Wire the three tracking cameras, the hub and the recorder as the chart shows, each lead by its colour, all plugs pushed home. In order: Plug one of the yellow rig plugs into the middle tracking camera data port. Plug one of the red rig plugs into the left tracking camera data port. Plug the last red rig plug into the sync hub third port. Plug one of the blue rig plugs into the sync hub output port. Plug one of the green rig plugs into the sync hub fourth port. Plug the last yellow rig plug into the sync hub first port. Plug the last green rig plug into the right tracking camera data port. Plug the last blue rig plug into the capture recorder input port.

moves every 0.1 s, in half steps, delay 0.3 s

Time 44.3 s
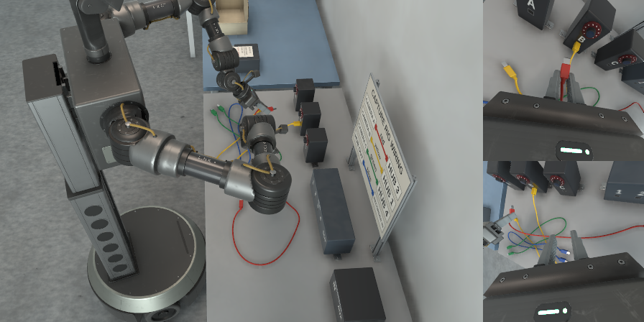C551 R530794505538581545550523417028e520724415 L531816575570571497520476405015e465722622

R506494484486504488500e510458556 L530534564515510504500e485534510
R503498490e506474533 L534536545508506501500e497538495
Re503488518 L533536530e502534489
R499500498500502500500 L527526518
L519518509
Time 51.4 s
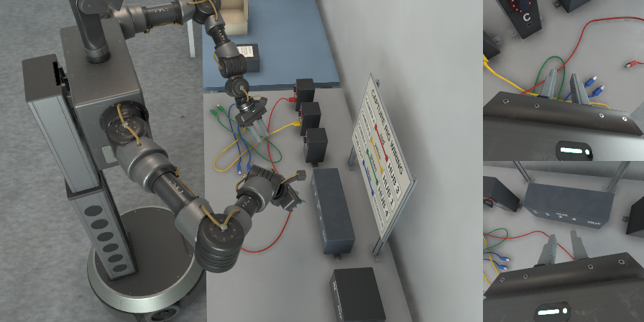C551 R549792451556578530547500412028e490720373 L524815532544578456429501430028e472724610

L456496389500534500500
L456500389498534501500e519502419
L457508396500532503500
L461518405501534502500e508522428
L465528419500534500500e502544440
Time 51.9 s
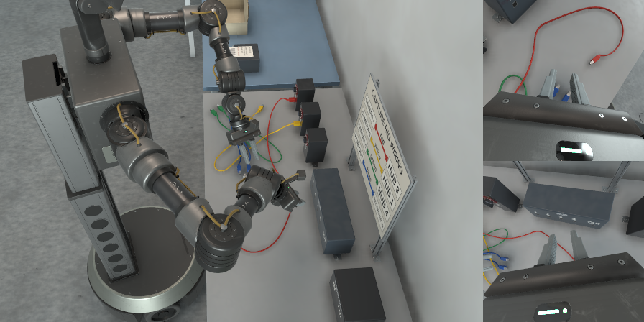C551 R549792451556578530547500412028e490719373 L513815504530579446412501453028e478725593

L474530438500530500500e498548455
L481526459500522500500e497542468
L490516478500512500500e495532486
L493508490500506500500
hold
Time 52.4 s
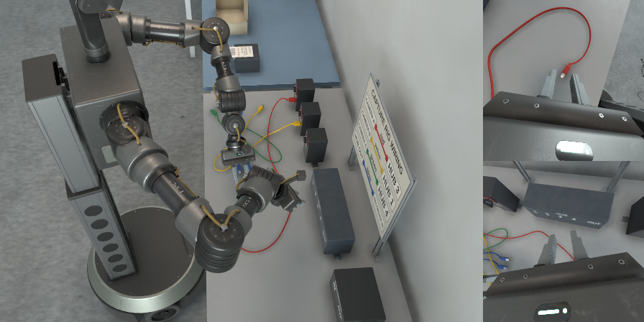C551 R549792451556578530547500412028e490719373 L504820482513579441402500479028e480732576

hold
hold
L502506499500506500500
L502514496500516500500
L503524493500526500500
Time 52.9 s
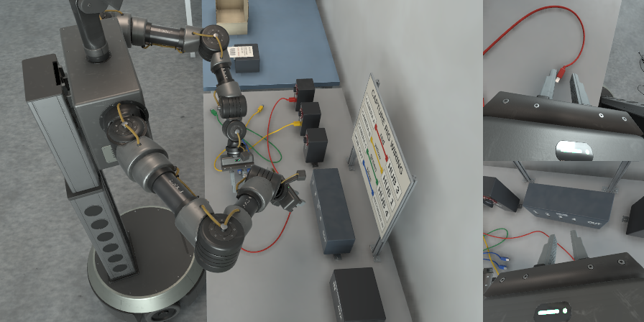C551 R549792451556578530547500412028e490719373 L502822479509580440401500485028e480736573

L504530492500534500500e495520469
L504534492500536500500e494530463
L503534493500532500500e491534462
L499534496500520500500e489534471
L499532498500510500500e491530480
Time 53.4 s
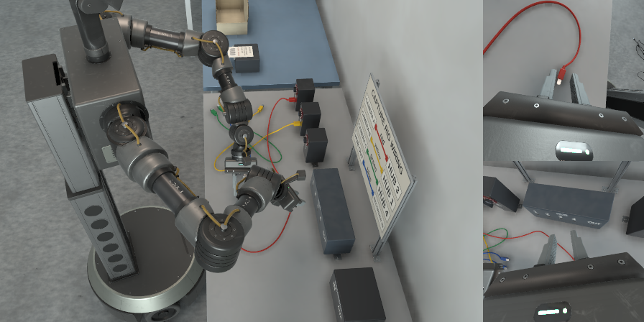C551 R549792451556578530547500412028e490719373 L503827478497580439400500504028e479738569

L500528500
L501522502
hold
L498506501
hold
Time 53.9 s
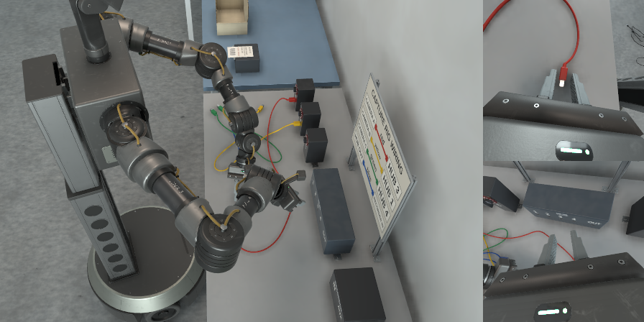C551 R549792451556578530547500412028e490720373 L503835477489579440402500517028e477746562

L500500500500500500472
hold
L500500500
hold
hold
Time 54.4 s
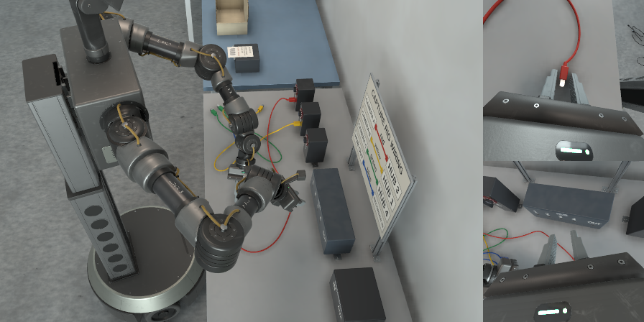C551 R549791451556578530547500412028e490720373 L503836477489579440402500517018e477747562

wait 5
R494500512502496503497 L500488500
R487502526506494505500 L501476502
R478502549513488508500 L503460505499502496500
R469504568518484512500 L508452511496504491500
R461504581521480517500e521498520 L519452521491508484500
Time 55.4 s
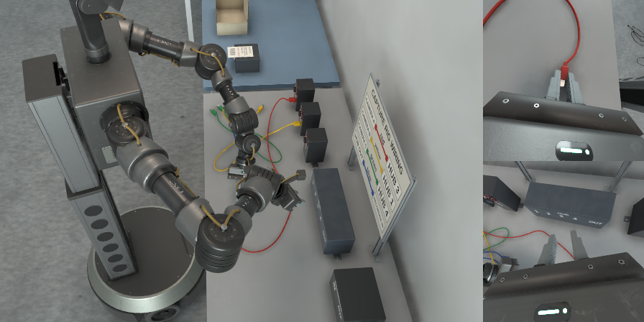C551 R548792452554578531548502412028e490720373 L503835477489579440401500517013e477747562

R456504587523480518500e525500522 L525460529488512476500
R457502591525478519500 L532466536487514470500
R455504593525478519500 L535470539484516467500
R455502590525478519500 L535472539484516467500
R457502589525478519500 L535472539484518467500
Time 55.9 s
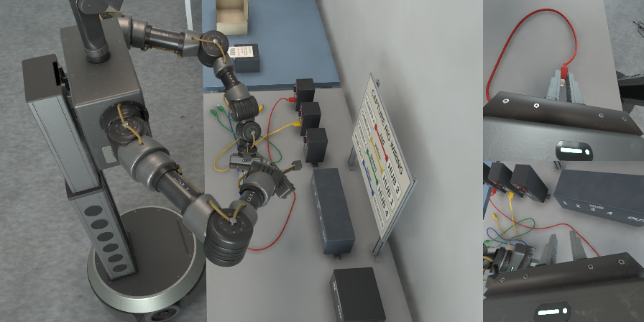C551 R540793470539577551559522422025e494720377 L507824482496577436404514523013e479740571

R462508582521480517500 L535472539484516467500
R469514575518484512500 L535472539484516467500
R483520563513490508500e531520541 L535470539484516467500
R493524549506496505500 L534470538484518467500
R499522533502498503500 L532472539484518467500
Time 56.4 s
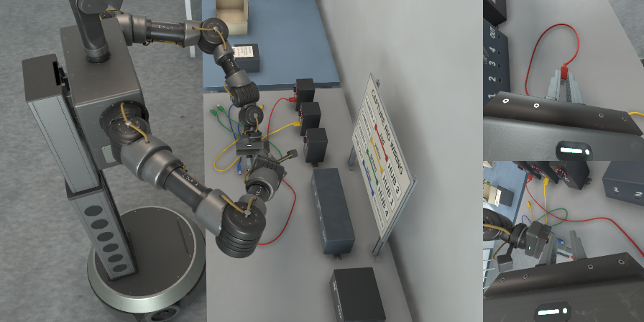C551 R529794492517569570566545440025e502725384 L516817491507568427416544532013e478737585

R499516520 L532472539484516467500
R501508509 L532470539484516467500
L532470539483516468500
R500500500 L531472537484516470500
L527474532485514471500
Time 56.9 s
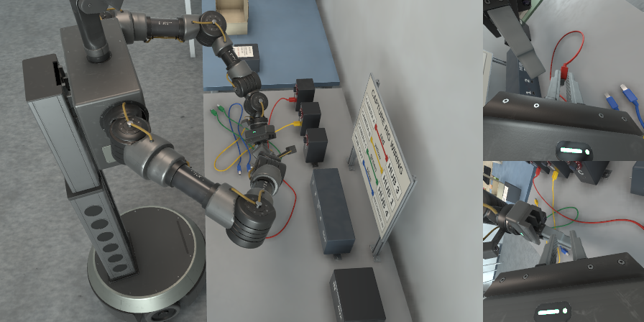C551 R528799501512567574566550444025e508729393 L524810501513554417437569535013e476737595

L521480527490510478500
L514486517494508485500
L506494508497504492500
hold
L500500500
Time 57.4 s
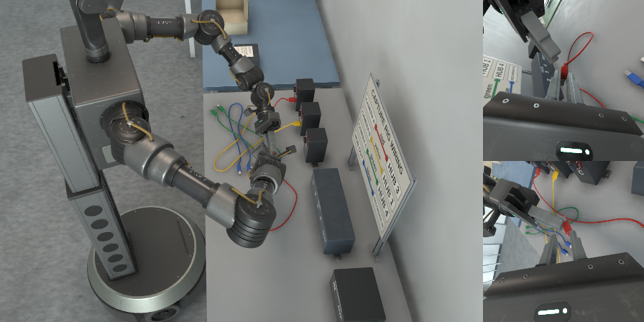C551 R528799501512567574566550444025e508729393 L531804509514541410459585533013e474739601

hold
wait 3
R502504503502496499500
R503510508505492497500
R506516513505488494500
R508520514507486493500
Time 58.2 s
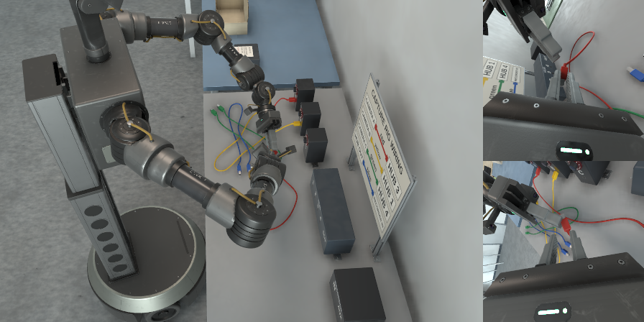C551 R528799501512567574566550444025e508729393 L532803510514540409462587532013e473740601

R507522517507484493500
R505522518508484494500
R506516515507486495500
R505514514505490497500
R502510510503494498475
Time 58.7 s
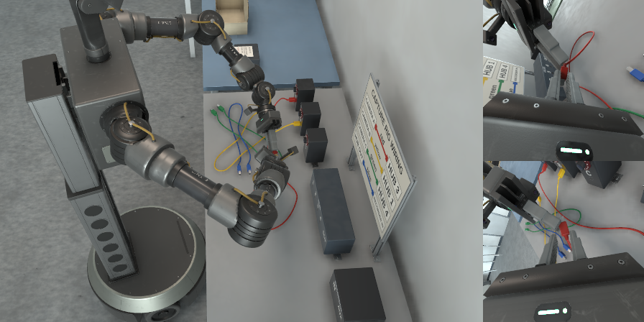C551 R530804505506562578575549455025e509733395 L532804510514541410461586533013e473740601

hold
L498490490
hold
hold
hold
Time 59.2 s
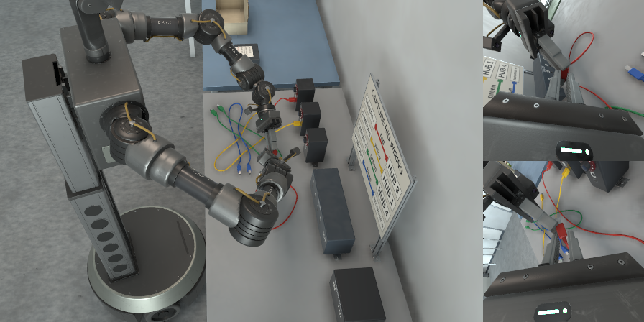C551 R531806506503559580578548461016e510735397 L532804511514541410461586533013e473739602

L500496493497500500515
hold
hold
hold
hold
hold
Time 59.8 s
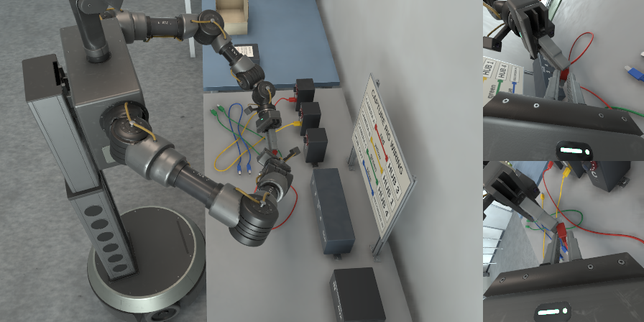C551 R531806506503559581578549462015e510735397 L531803510513540410462586533023e473739602

L499496508
L498490521
R501502494497504500500 L494486533501496502500
R505506487493510497500 L489486544503492508500
R508512477489520495500 L485492538508488514500
R512516465487528495500 L484502523510482522500
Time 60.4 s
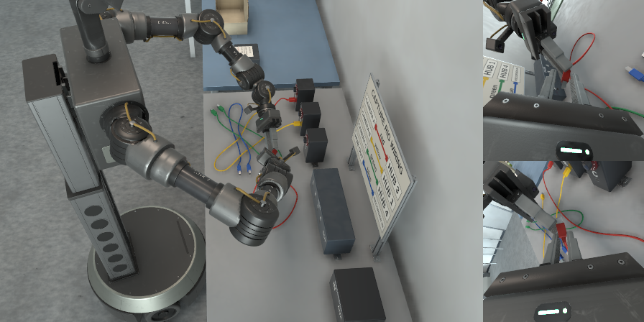C551 R531806507503559581578549461015e510735398 L531802511514540409462586532028e473739603

R513520456484534494500 L485512506514478527500e501470509
R517520451481536494500 L486516498513476530500e504472499
R517520451480536492500 L488518496515474529500
R517520451480538492500 L486518498513474530500
R514522451480538492500 L484518499516474530500
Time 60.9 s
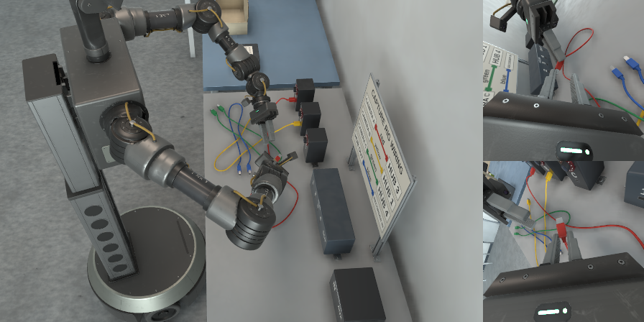C551 R533809500519566573571542444015e508735394 L528802518519548414446578532028e471732610

R514520451480538492500e507498510 L484518499516474530500
R514520451480538492500 L485518496515474529500
R516520450481538494500 L483518497513474530500
R513520449481536494500 L484518499513474530500
R512520450481536494500 L483518500515474529500
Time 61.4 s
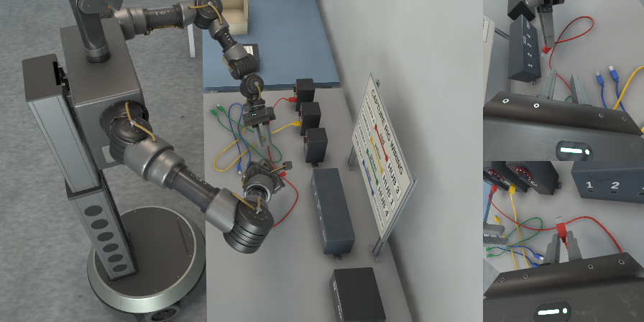C551 R537814488543574551551526418015e507736393 L525806518522564426422557526028e473727608

R513520449478538493500 L482518498516474530500
R513520449480536492500 L483518497516474530500
R520522455483530493500 L482520498513476530500
R526530460487524495500e521510544 L479522498513476530500
R532536465492516499500e507508520 L472528495515474529500
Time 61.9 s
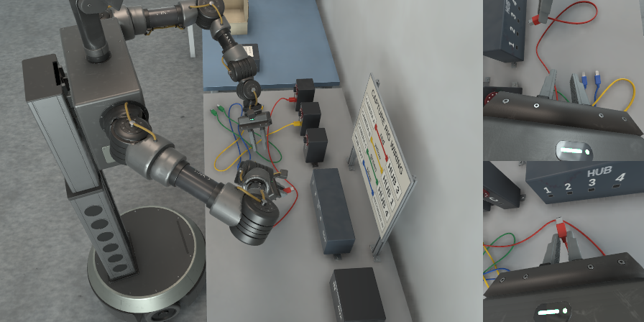C551 R540819475559577522523510403015e511736400 L521811517520577440406533512028e475724602

R537538472 L467536491514476527500
R532534480498502501500 L469540490512480524500
R525526487 L473534492510486518500
R517514496 L482522495507492510500
R509506499 L493508500502496503500
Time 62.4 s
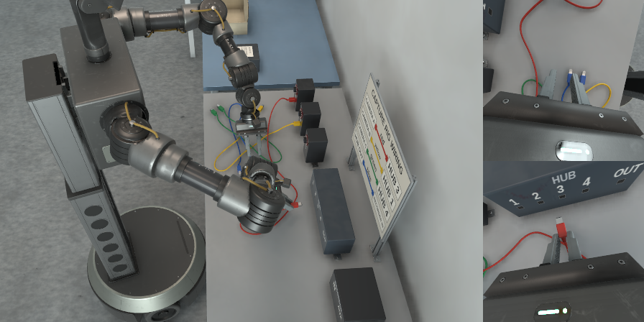C551 R547826466564576504506500400015e514738407 L515817516511587453401508493028e478724594

hold
hold
L499500498
hold
hold
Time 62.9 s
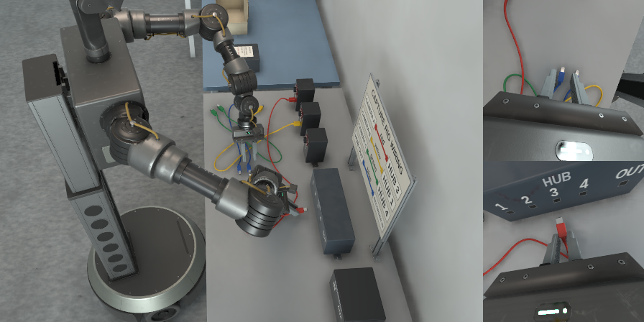C551 R551830464564577504506500400015e513739406 L511822515506590457401500486028e479727590

R508498501500502500500 L499510496
R518494502500506500500 L500524493500502500500
R531494503500508500500 L501540487501504502500
R538494502500508500500 L501548487501504502500
R537494504 L502546489500504500500
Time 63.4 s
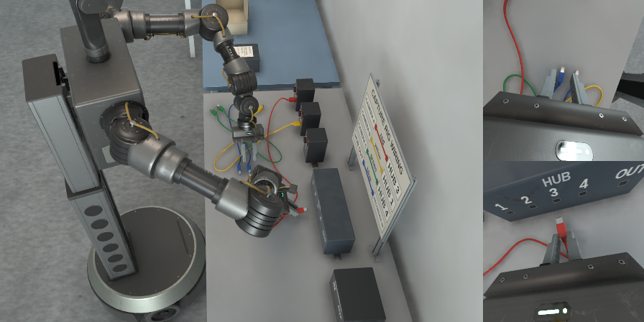C551 R552830464564577504506500400015e513739406 L511823515506590457401500486028e479727590

R528496502 L499538496
R520498501 L500528500
R513500501 L498522501
R508500501 L500512500
hold
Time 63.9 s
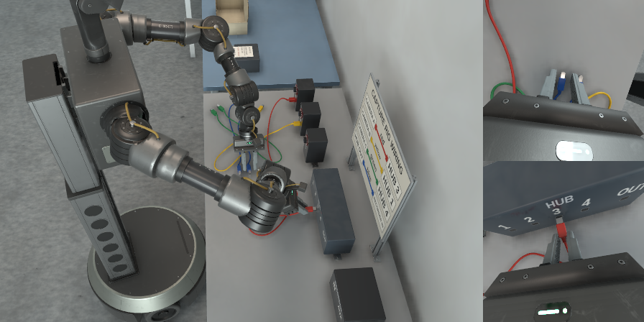C551 R560829465564577501501500400015e515738409 L511833512504590457401499489028e479735584

hold
L500500500500500500472
hold
hold
hold
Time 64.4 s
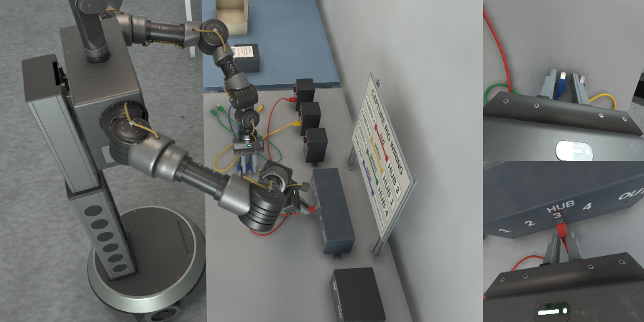C551 R561829465564577501501500400015e515738409 L511836512505590457401500489028e478737584

hold
hold
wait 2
R508500501
R513500501
R516502501
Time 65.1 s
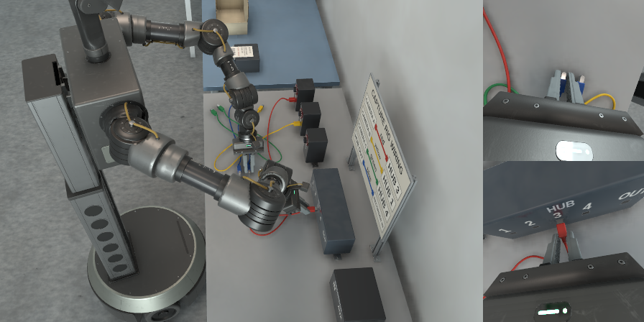C551 R561829465564577500501500400015e515738409 L511836512505590457401500489013e478737584

R517502500500502497500
R520504501
R524504500
hold
R517504500
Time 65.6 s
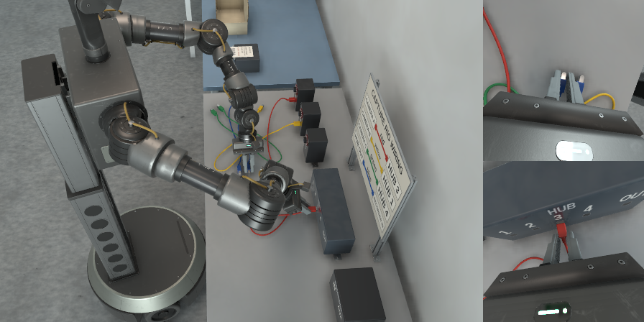C551 R562829465564577500501500400015e515738410 L511836512505590457401500489013e478737584

R507502500
R502500499
R499500498
R496498498
L500500500
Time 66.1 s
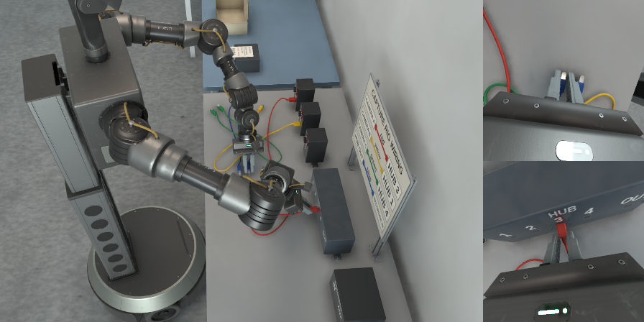C551 R563829465564577500501500400015e515739410 L511836512505590457401500489013e478737584

R497498500500500500500
hold
hold
R497498500500500500510
hold
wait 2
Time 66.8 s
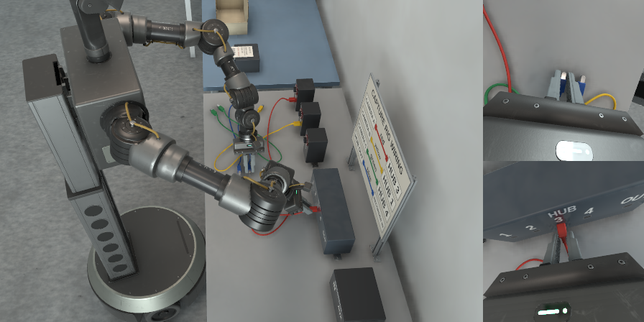C551 R563829465564577501501500400015e515739409 L511836512505590457401500489013e478737584

R497498500 L500498500
R490490500 L500490500
R480476502 L500476500
R465458505504498499500e498476487 L502462499498496501500
R455448512508494501500 L503454500495490503500
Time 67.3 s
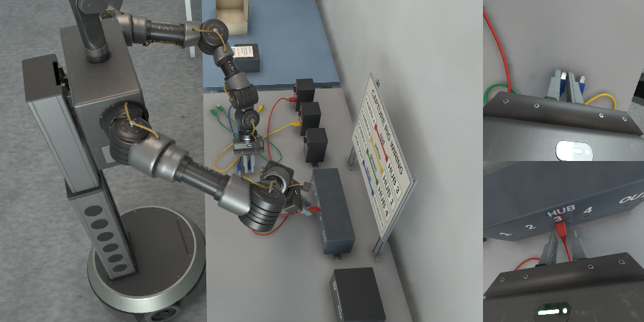C551 R562829465564577501501500400025e515738409 L511836512504590457401500489013e479737584

R452450522516488506500 L507458500491480504500
R452458533523482508500 L510468498489472505500
R454464539529480509500 L514476495485468506500
R455464544531478510500 L514480495483466507500
R455466544531476510500 L512484496483464507500
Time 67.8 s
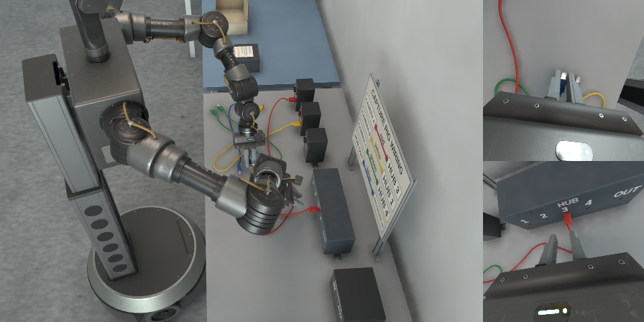C551 R553818468562578510506508401025e514733404 L512827512507589454402497480013e479732588

R454464547531474510500 L515482497485464506500
R456464545531476510500 L513484498485464506500
R455462544533476509500 L515484497483464507500
R455462544534476510500 L515484497483462507500e488514525
R455462544534476510500 L515482497484462509500e491512519
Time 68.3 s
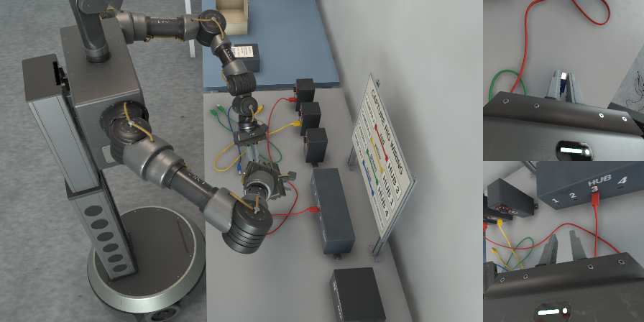C551 R542810478551576541523534409025e506732391 L516822511517583446413487453013e476736596

R452462543531476510500 L514482500483464507500
R454462542531476510500 L514484500483464507500
R461468542529478509500 L514484500485464506500
R469480543525482507500 L515484497485464506500
R482496544518488505500e515512519 L516482499483464507500
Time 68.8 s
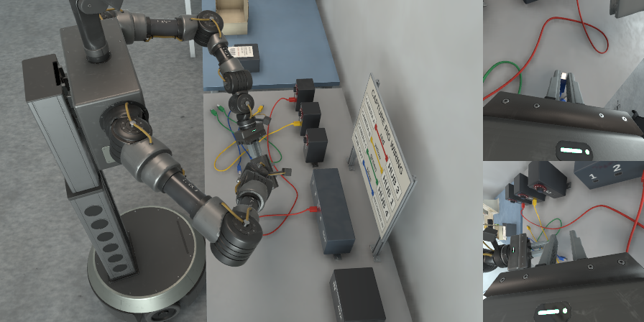C551 R530801489534565568535558427025e499732383 L520818510530576442433474431013e473741602

R495510542510492503500 L514484500483464507500
R502514535 L516484501485464506500
R503512525 L514484500485464506500
R502506510 L514484500484464509500
L514484500484464509500
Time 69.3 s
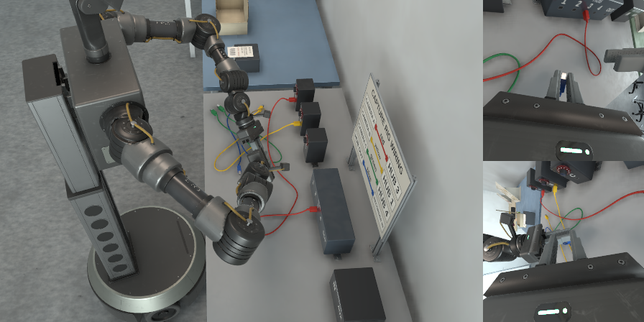C551 R525798499522555581540570441025e501735385 L523814510543570444459460418013e470746605

R500500500 L513484501483462507500
L514484502485462506500
L514484502485464506500
R500500500 L516484501485464506500
L514484500483464507500
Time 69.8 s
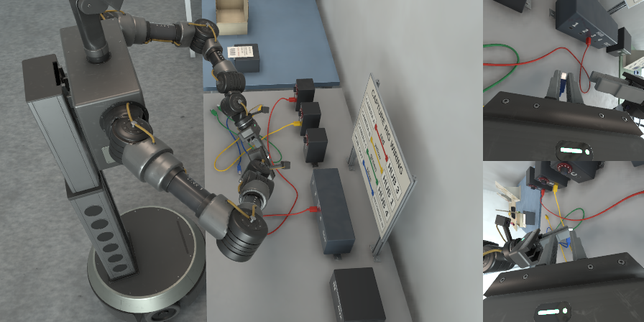C551 R525800502522555581540571441025e503736388 L527810510556566450489446416013e468751605

L513484501483464507500
L514484502485462506500e503510481
L512486504486462508500e504510478
L512486504486466508500
L511486502486468508500
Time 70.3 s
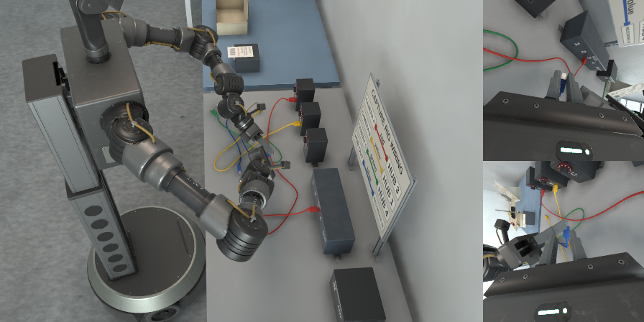C551 R526800502522555581540570441025e503736388 L530806511566564460517435426013e467756602

L508490501489476505500
L506494501492484503500
hold
L500498500500496500500
L500500500500498500500
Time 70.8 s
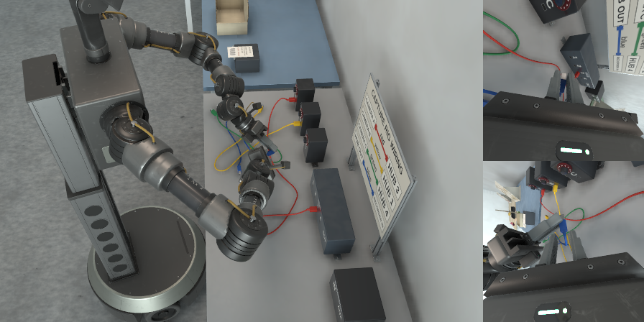C551 R526800502522555581540570441025e503736388 L533803511571564471539430440013e468759597

hold
L500500500
hold
hold
hold
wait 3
